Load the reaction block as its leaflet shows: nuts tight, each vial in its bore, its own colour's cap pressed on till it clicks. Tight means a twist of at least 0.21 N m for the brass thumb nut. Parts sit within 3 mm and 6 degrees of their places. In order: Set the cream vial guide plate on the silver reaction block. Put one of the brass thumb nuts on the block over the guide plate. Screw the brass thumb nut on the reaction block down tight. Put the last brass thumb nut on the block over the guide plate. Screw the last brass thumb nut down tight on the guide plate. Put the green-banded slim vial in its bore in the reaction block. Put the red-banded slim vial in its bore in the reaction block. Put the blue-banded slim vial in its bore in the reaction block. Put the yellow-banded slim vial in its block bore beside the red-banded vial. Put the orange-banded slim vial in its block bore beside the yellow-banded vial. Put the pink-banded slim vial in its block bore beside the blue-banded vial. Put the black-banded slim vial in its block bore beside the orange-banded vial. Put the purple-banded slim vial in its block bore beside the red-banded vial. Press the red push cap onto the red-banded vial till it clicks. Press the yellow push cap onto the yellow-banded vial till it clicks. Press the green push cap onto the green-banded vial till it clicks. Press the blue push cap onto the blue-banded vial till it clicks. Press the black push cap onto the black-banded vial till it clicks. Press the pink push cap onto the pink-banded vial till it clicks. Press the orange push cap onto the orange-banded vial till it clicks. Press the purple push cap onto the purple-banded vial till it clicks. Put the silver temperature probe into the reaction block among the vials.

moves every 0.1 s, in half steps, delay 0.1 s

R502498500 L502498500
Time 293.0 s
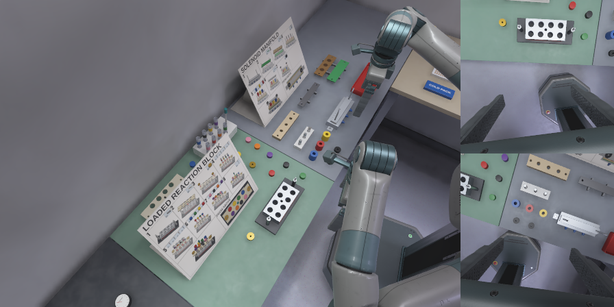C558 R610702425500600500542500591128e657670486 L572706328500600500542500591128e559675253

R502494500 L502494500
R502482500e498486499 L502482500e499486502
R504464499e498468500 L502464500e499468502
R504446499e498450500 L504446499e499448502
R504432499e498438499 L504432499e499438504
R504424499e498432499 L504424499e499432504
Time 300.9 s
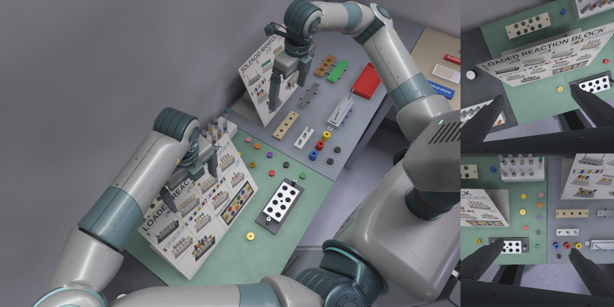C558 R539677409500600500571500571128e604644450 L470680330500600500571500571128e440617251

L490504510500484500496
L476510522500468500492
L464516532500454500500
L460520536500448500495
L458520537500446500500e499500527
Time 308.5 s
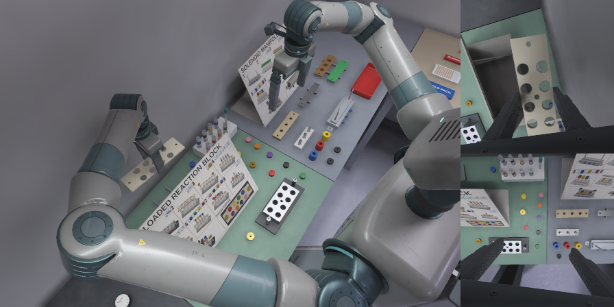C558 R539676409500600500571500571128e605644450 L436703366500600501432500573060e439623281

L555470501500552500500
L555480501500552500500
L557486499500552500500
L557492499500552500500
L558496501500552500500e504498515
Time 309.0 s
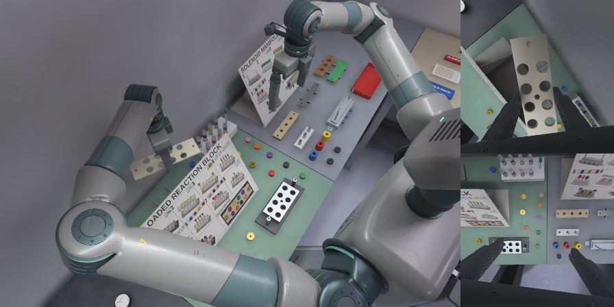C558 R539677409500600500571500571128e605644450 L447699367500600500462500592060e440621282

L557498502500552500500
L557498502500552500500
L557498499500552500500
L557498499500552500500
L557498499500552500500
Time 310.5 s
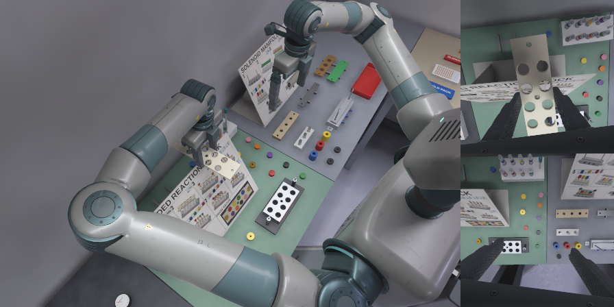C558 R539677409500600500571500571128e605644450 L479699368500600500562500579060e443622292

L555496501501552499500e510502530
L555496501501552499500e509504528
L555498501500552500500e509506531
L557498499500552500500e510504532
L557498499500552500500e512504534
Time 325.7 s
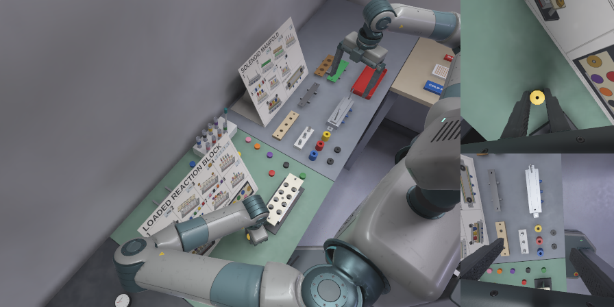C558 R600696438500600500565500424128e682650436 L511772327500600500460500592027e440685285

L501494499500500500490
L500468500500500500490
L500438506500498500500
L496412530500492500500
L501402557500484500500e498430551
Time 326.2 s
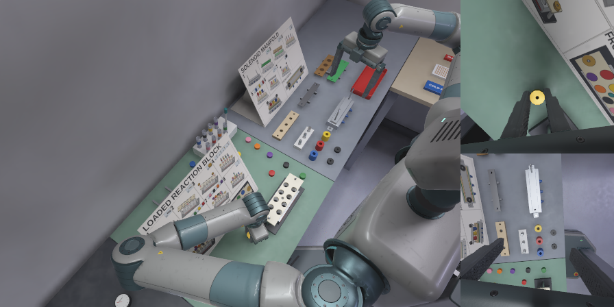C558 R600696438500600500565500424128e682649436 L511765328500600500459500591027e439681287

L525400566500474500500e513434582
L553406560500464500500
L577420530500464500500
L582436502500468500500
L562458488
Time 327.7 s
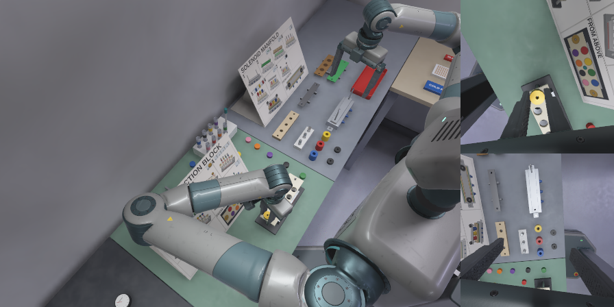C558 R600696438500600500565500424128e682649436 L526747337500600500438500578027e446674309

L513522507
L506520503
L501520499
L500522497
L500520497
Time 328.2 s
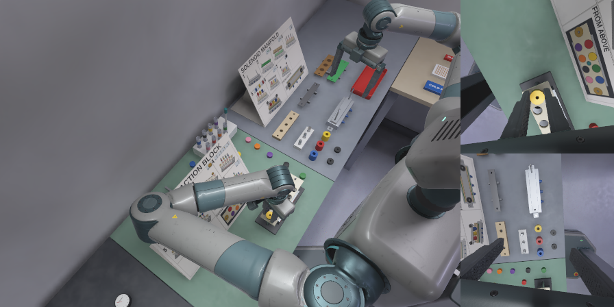C558 R600696438500600500565500424128e682649436 L527752338500600500438500578027e448677311

L500514497
hold
hold
hold
L500500497500544500500e502478510
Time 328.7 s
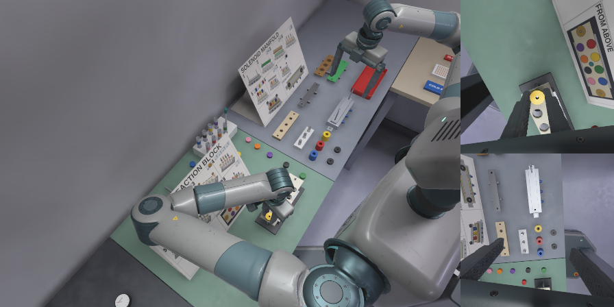C558 R600696438500600500565500424128e682649436 L527753338500600500438500578027e448679310

L500500497500588500500
L500500497500624500500
L500500497500638500500e500440523
L500500497500644500500
L500500497500646500500
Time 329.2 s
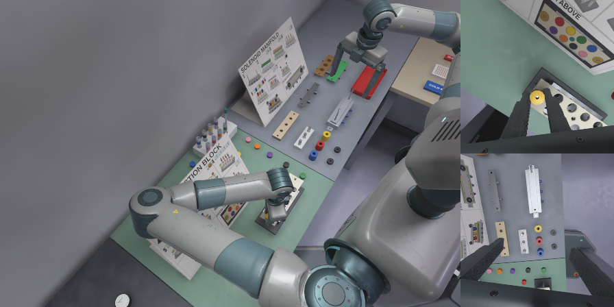C558 R600696438500600500565500424128e682649436 L527753339500600500505500600027e448670314

L500500497500648500500
L500500497500648500500e509440525
L500498497501648501500
L500498497501648501500
L500498497501648501500e515436528
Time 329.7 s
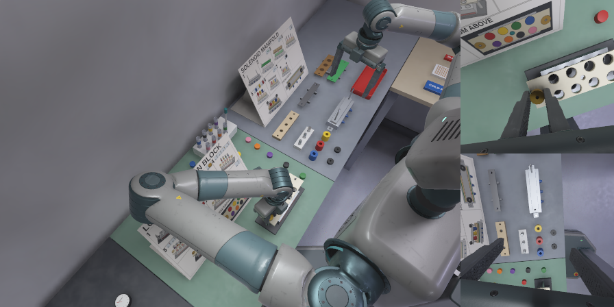C558 R600696438500600500565500424128e682649436 L527754339500600500586500551027e450659319

L500498497500648500500
L500498497500648500500
L500498497500648500500e524434529
L500498497500648500500
L500498497500648500500e533432532
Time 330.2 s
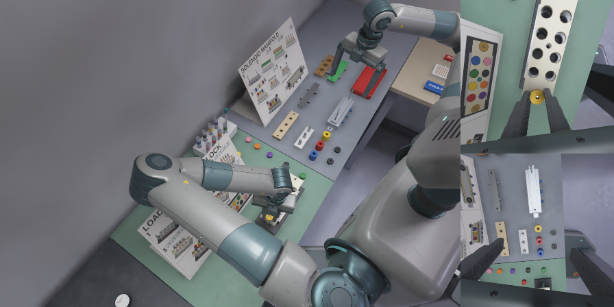C558 R600696438500600500565500424128e682649436 L527754339500600500590500455027e454647324

L500498497500646500500
L500498497500640500500e539436532
L500498497500604500500
L500498497500562500515
L500498497501526499512
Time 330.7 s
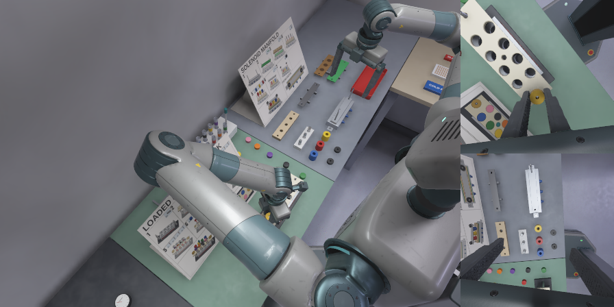C558 R600696438500600500565500424128e682649436 L528754339500600500529500404042e460636330

hold
hold
L500500497500494500500
L500500497500454500500
L500500497500410500500e479538482
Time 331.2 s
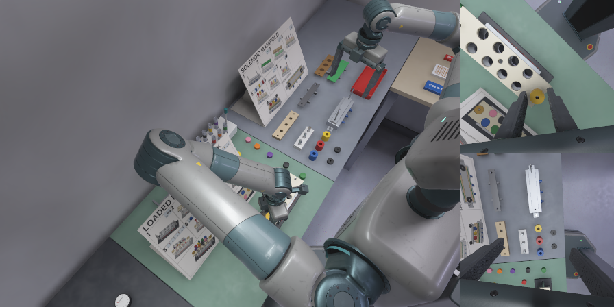C558 R600696438500600500565500424128e682649436 L528754339500600500530500405039e459637329

L500500497500374500500
L500498497500356500500
L500498497500350500500
L500498497500348500500e476566471
L500500497499346501500
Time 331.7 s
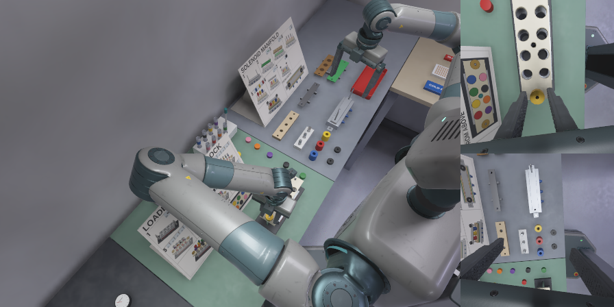C558 R600696438500600500565500424128e682649436 L527753339500600500594500465039e453649323

L500500497500346500500
L500500497500346500500e483564472
L500500497500346500500
L500500497500346500500
L500500497500346500500e487558473
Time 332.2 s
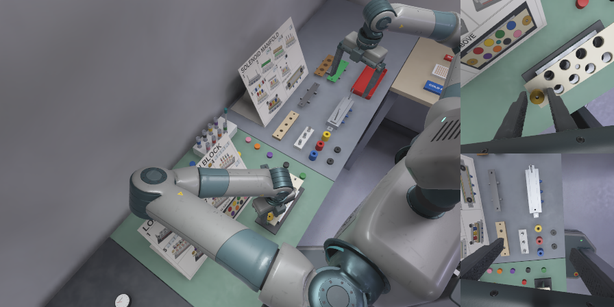C558 R600696438500600500565500424128e682649436 L527754339500600500578500563039e449661318

L501498496500348500500
L500498497500348500500
L500498497500346500500
L500500497500346500500e495560473
L500500497500346500500
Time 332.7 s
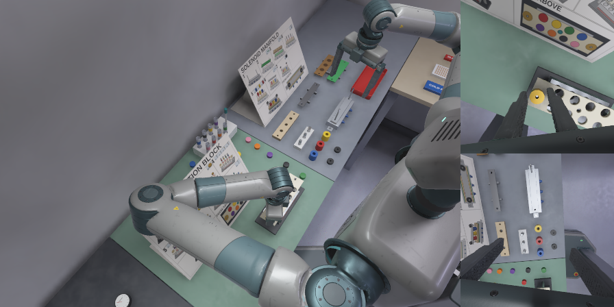C558 R600696438500600500565500424128e682649436 L528753339500600500487500599039e448673313

L500500497501346501500
L500500497501346501500e502558477
L500500497500346500500
L500498497500348500500
L500500497500348500500e508558477
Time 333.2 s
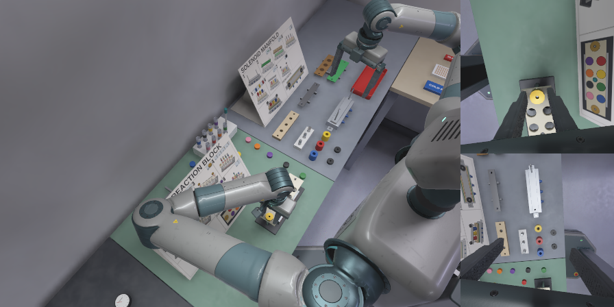C558 R600696438500600500565500424128e682649436 L527754339501600500408501540039e448684308

L500500497500346500500
L500500497500346500500
L500498497500346500500e517558480
L500498497499346501500
L500498497499346501500
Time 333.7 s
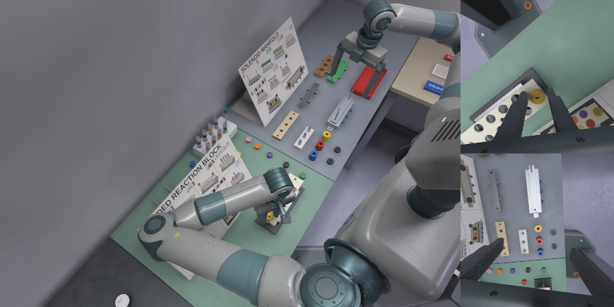C558 R600696438500600500565500424128e682649436 L527753339501600500419501442039e451696304

L500500497499354501500e521556484
L500500497500392500500
hold
hold
hold
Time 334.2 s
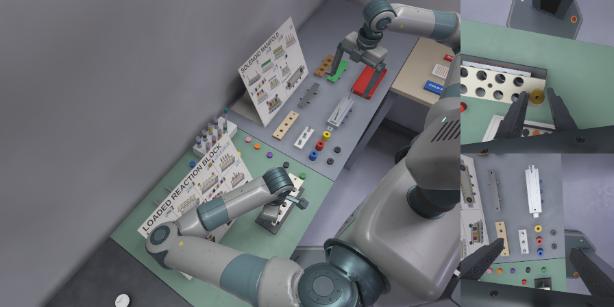C558 R600696438500600500565500424128e682649436 L527754338501600500472500404039e453704301

hold
hold
L500498497500500503500e497488509
L500498497500500503461e495480511
Le495480511
hold
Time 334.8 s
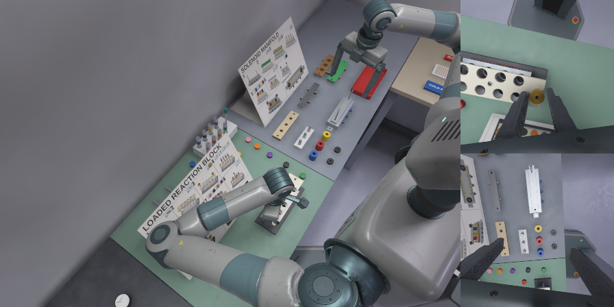C558 R600696438500600500565500424128e682649436 L527754339500600500473500404027e453702302

hold
L501498496500508500500
L501498496500546500500
L501498496500590500500
L501498496500626500500e483448517
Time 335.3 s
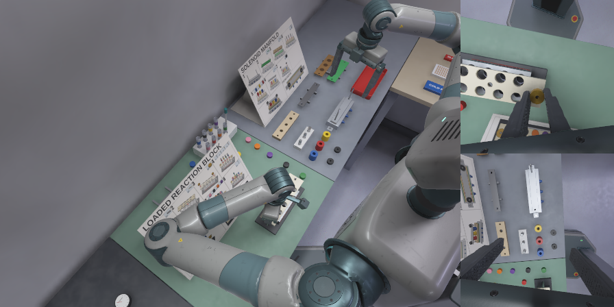C558 R600696438500600500565500424128e682649436 L527754339500600500463500407027e452699303

L501498496500642500500
L501498496500650500500
L501498496500652500500e486438523
L501498496500654500500
L501498496500654500500
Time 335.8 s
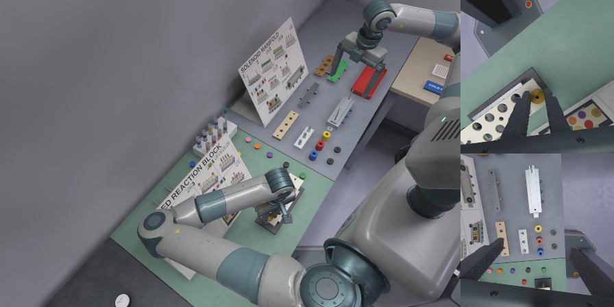C558 R600696438500600500565500424128e682649436 L527754339500600500403500476027e449688307

L501498496500654500500e493436524
L500498497500654500500
L500498497500654500500
L500498497500654500500e499436524
L500498497500654500500
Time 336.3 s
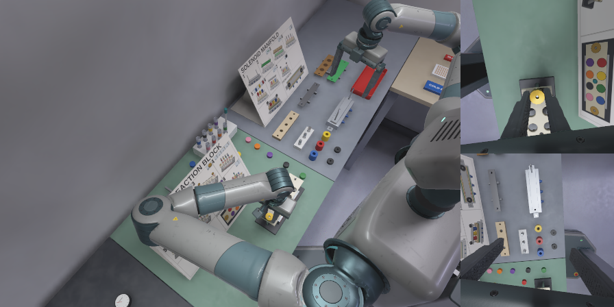C558 R600696438500600500565500424128e682649436 L527754339500600500430500571027e448677311

L500498497500654500500
L500498497500652500500e506440525
L500498497500652500500
L500498497500654500500e509432528
L500498497501654501500
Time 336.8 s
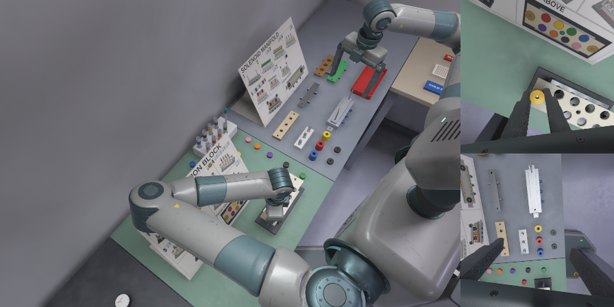C558 R600696438500600500565500424128e682650436 L528754338500600500524500597027e449665316

L500496497500654500500
L500496497500654500500e517436528
L500496497500654500500
L500496497500654500500e522432529
L500496497500654500500
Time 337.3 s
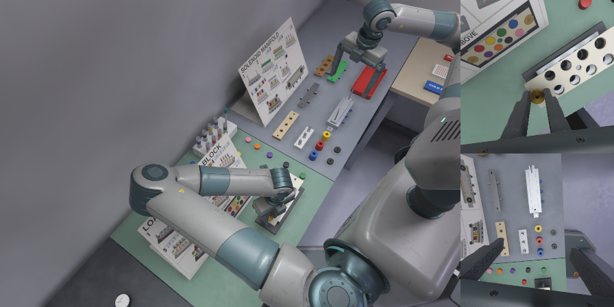C558 R600696438500600500565500424128e682649436 L527754338500600500596500529027e452653322

L500496497500654500500e529432531
L500496497500654500500e533430532
L500496497500652500500
L500496497500652500500e540426533
L500496497500646500500
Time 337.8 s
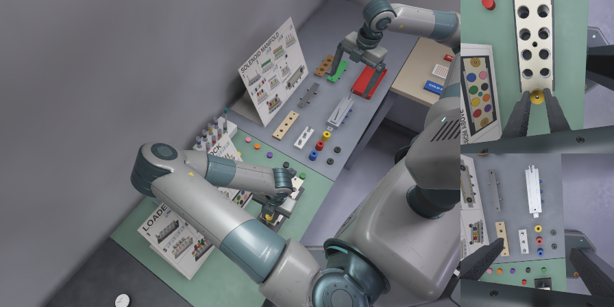C558 R600696438500600500565500424128e682649436 L527754338500600500574500433027e458640328

L500496497500608500500
L500496497500564500515
L500496497500528500512
hold
hold
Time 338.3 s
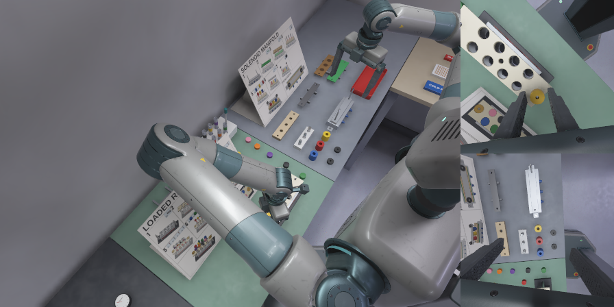C558 R600696438500600500565500424128e682649436 L528753339500600500525500403039e462633331

L500500497500492500500
L500500497500454500500
L500500497500410500500e474540481
L500500497500374500500
L500498497500356500500
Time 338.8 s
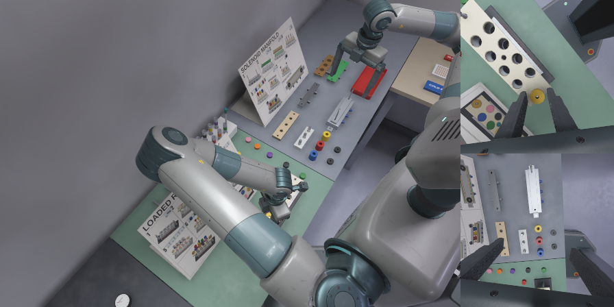C558 R600696438500600500565500424128e682649436 L527753339500600500550500413039e459638329

L500498497501350501500e466566469
L500498497501348501500
L501500496501346501500
L501500496500346500500e474566469
L500500497500346500500
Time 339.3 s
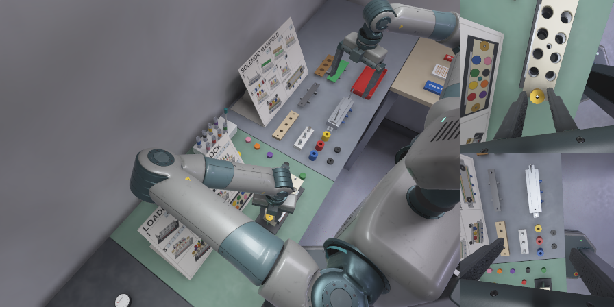C558 R600696438500600500565500424128e682649436 L527753339499600500600501495039e452651323

L500500497500346500500
L500500497501346499500e483560469
L500500497503346500500
L500498497501346501500
L500498497500346500500
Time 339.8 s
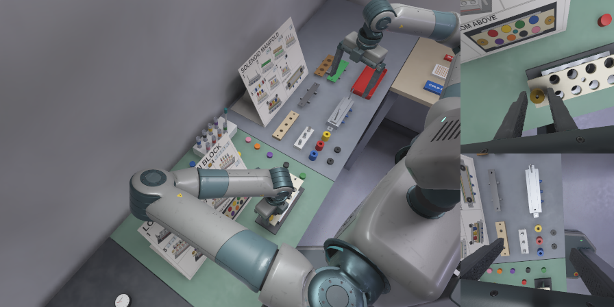C558 R600696438500600500565500424128e682649436 L527753338500600500555500583039e449663317

L500498497500346500500e493560473
L500500497500348500500
L500500497501348501500
L500500497501348501500e498560476
L500500497501346501500
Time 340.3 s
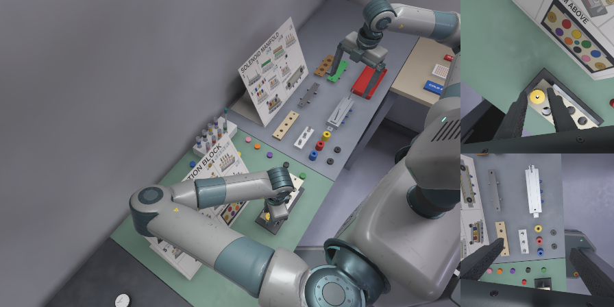C558 R600696438500600500565500424128e682649436 L527753338500600500457500591039e448676312

L500500497501346501500e500554477
L500500497501346501500
L500498497501346501500
L500498497500346500500e508558477
L500498497500346500500
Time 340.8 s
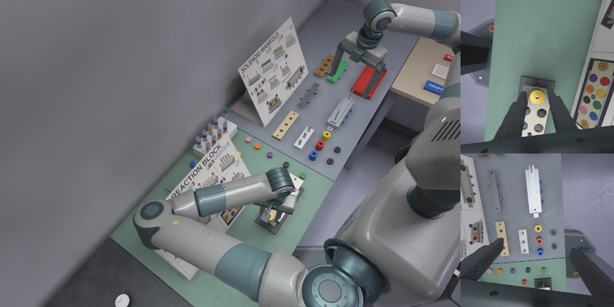C558 R600696438500600500565500424128e682649436 L527753338500600500401500510039e449687308

L500500497500346500500
L500500497501346501500e514558480
L500500497501348501500
L500500497501354501500
L500500497500392500500
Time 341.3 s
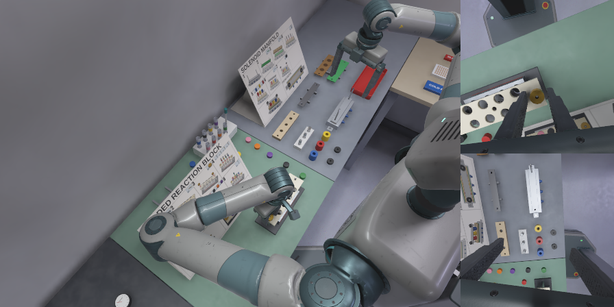C558 R600696438500600500565500424128e682650436 L527753338500600500440500420039e451698303

hold
L500498497
hold
hold
hold
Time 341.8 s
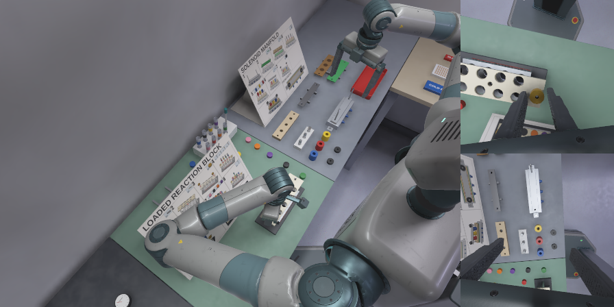C558 R600696438500600500565500424128e682650436 L527753338500600500473500404039e453702302

L501500499501486501500e496484507
L501500499501476501462e492472511
L501500499501476501500
L500500497
hold
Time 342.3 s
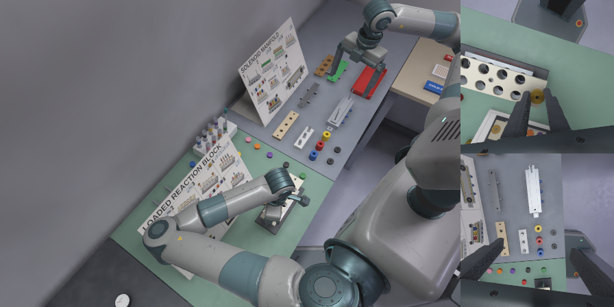C558 R600696438500600500565500424128e682649436 L527754338500600500484500401027e452699303

L500500497500506500500
L500500497500546500500e493476507
L500500497500592500500
L500500497500628500500
L500500497500646500500e485438521
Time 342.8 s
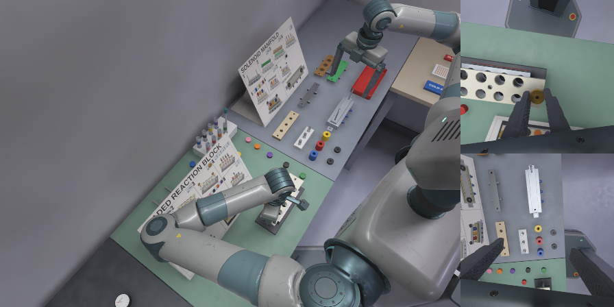C558 R600696438500600500565500424128e682649436 L527754338500600500450500413027e450694305

L500500497500652500500
L500500497500656500500
L500500497500656500500e490438521
L500500497500656500500
L500500497500656500500
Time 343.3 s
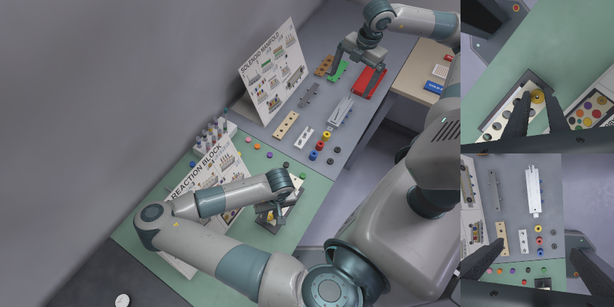C558 R600696438500600500565500424128e682649436 L527754338500600500400500498027e448682309

L500500497499656501500e498434528
L500500497499656501500
L500500497499656501500
L500500497500656500500e507438527
L500500497500658500500
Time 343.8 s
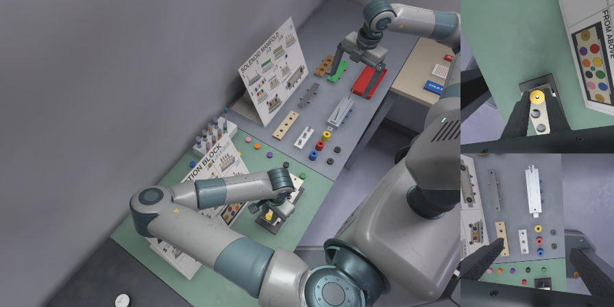C558 R600696438500600500565500424128e682649436 L527754338500600500448500586027e448670314

L500500497500658500500
L500500497500658500500e510434527
L500500497500656500500
L500500497500656500500
L500500497500656500500e519432529
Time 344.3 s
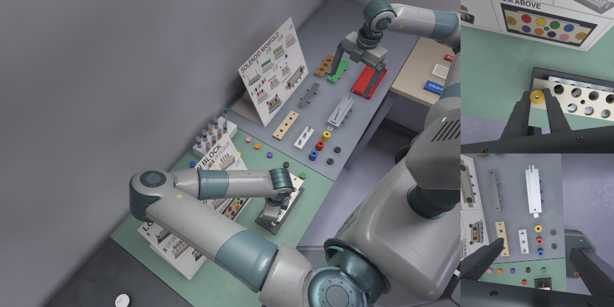C558 R600696438500600500565500424128e682649436 L527754339500600500549500587027e450658319

L500498497500656500500
L500498497499656501500
L500498497499656501500e529432534
L500498497499656501500
L500498497500656500500e539428535
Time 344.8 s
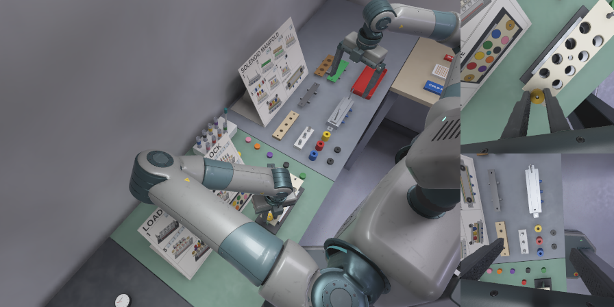C558 R600696438500600500565500424128e682649436 L527754339500600500600500502027e455645325

L500498497501656501500
L500498497501656501500
L500498497501658501500e556426540
L500498497500650500500
L500498497500610500500
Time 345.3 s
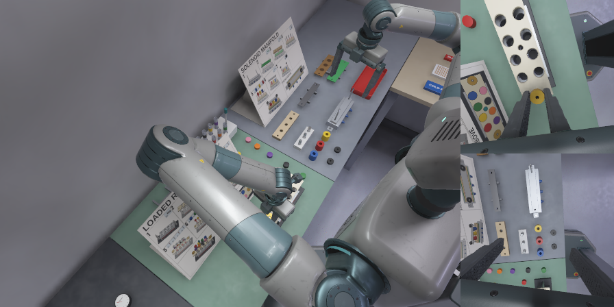C558 R600696438500600500565500424128e682649436 L528754339500600500552500415027e463631332

L500498497501564501514
L500498497501528501512
hold
hold
L500498497500492500500
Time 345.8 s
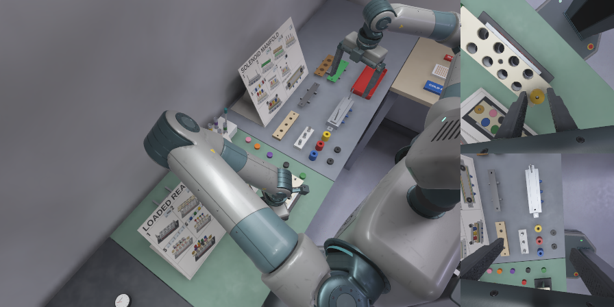C558 R600696438500600500565500424128e682649436 L528754339500600501526501403039e467628334

L500498497500454500500
L500500497500410500500e467542479
L500500497500374500500
L500500497500356500500
L500500497500350500500e451570464
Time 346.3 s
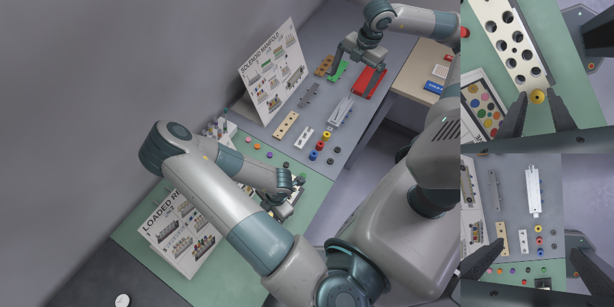C558 R600696438500600500565500424128e682649436 L528754339500600500573500432039e461635330

L500500497500348500500
L500500497500346500500e461566465
L500500497501346501500
L500500497501346501500
L501500496501346501500e473566471
